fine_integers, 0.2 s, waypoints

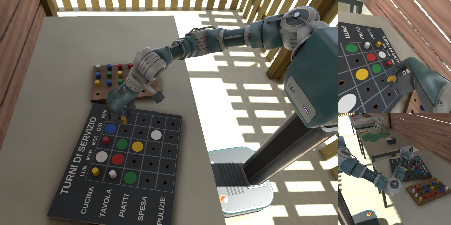R 613 -95 94, 0 0 -100, 96 28 0, 12, tips 16 32 124, 24 61 125, 6 59 125, -10 43 56, -22 42 51. Base. Camera 574 315 715, -16 -55 -82, -98 18 7
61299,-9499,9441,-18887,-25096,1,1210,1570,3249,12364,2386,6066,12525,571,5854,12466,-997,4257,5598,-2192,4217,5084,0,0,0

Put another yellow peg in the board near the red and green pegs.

61195,-8680,7383,-18744,-25175,-38,0,1572,4248,12163,2290,5425,12342,571,5554,12366,-1009,4277,5585,-2125,4133,5149,-2,-2,-3
